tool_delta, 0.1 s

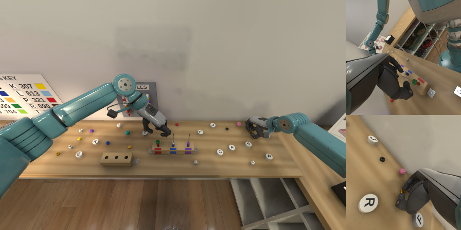R 393 553 420, 0 100 0, -18 0 98, 4, tips 17 32 106, 18 58 107, 7 43 74. L -62 430 322, 0 100 0, -95 0 32, 18, tips 17 -23 107, 17 -70 107, 7 -44 70. Base. Head 0 45. Camera 548, 0 71 71, 100 0 0

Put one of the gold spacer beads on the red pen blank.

R500500501500500500496t501504498i501496499m500500498 L500504485502500484501t500501500i500499500m500500503 B500500500
